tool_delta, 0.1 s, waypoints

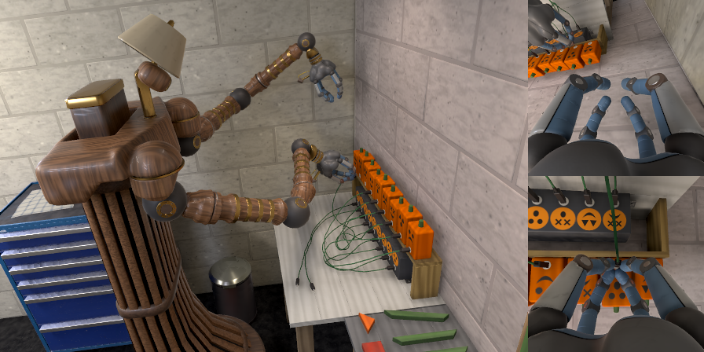R 321 798 1538, 80 59 10, 33 -57 75, 5, tips 0 -15 178, 16 7 178, 0 9 174, -11 -2 175. L 289 487 1762, 42 90 -8, -50 31 81, 34, tips 0 27 179, 27 0 178, 0 -27 179, -27 0 179. Base. Camera 986, -5 44 89, 99 10 0

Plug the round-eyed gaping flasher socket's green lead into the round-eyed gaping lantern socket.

R496503505508496505495t500507496i489493494m500497498r504502498 L500501500500499500499t500499499i499500500m500500500r500500500 B500500500
